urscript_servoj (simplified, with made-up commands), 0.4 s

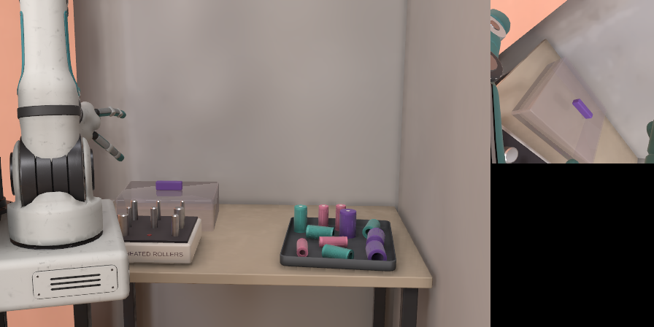R joints -89 5 134 41 -27 59, 138 575 252, 30 84 -46, 95 -32 4, 158, tips 0 -90 147, 112 -36 130, 53 73 147, -53 73 147, -112 -36 130. Torso joints 633. Base. Camera 84 -1135 554, 24 95 -22, 97 -25 0
servoj([-1.5614, 0.0818, 2.3459, 0.7099, -0.4625, 1.0307])
rq_move(0)
set_thumb([0.000, -0.090, 0.147])
set_index([0.112, -0.036, 0.130])
set_middle([0.053, 0.073, 0.147])
set_ring([-0.053, 0.073, 0.147])
set_little([-0.112, -0.036, 0.130])
set_torso([0.633])
set_base([0.000, 0.000, 0.0000])

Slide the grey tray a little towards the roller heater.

servoj([-1.5257, 0.0627, 2.3522, 0.6835, -0.4264, 1.0387])
rq_move(9)
set_thumb([0.000, -0.083, 0.147])
set_index([0.113, -0.036, 0.129])
set_middle([0.049, 0.067, 0.147])
set_ring([-0.049, 0.067, 0.147])
set_little([-0.113, -0.036, 0.129])
set_base([0.000, 0.000, 0.0003])
